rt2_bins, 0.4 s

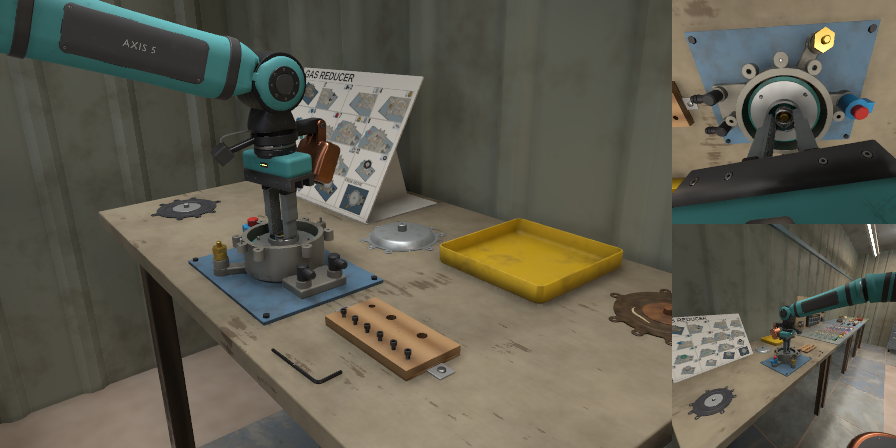R 698 -96 74, 1 0 -100, -4 100 0, 26. Base. Camera 194 -791 383, 62 70 -34, 74 -68 -5

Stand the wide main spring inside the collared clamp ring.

0 128 128 127 128 128 128 161 128 128 128
